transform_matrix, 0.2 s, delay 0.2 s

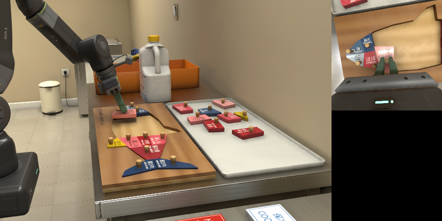R 463 157 61, 36 -1 -93, -3 -100 0, 12. Base. Camera 372 -1033 417, 19 94 -30, 98 -20 -2
matrix: 0.934 -0.032 0.356 0.463 -0.031 -0.999 -0.008 0.157 0.356 -0.003 -0.934 0.061; gripper: 0.012
base: 0.000 0.000 0.000

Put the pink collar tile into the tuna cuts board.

matrix: 0.934 -0.041 0.356 0.465 -0.039 -0.999 -0.012 0.158 0.356 -0.003 -0.935 0.054; gripper: 0.000
